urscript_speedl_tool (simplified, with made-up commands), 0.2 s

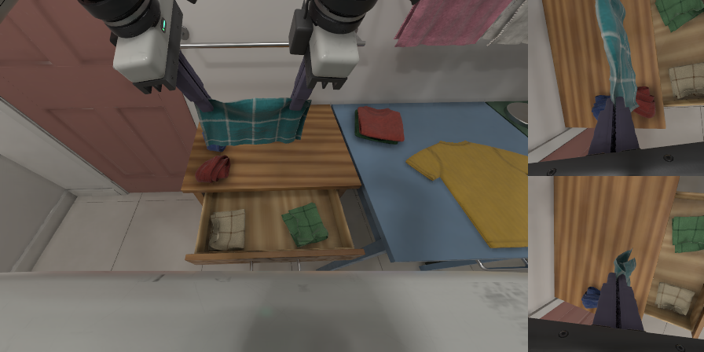R 67 219 333, -9 93 36, 3 36 -93, 2. L -121 218 327, 17 92 36, 2 36 -93, 2. Base. Head 0 56. Camera 1324, 0 83 56, 100 0 0

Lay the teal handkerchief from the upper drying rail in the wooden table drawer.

right: speedl(in_tool([-0.065, 0.108, 0.045, -0.30, 0.00, 0.02]), a=5)
right: rq_move(248)
left: speedl(in_tool([-0.074, 0.109, 0.027, -0.24, 0.01, -0.04]), a=5)
left: rq_move(249)
set_base([0.000, 0.000, 0.00])
set_head([0.00, 0.00])
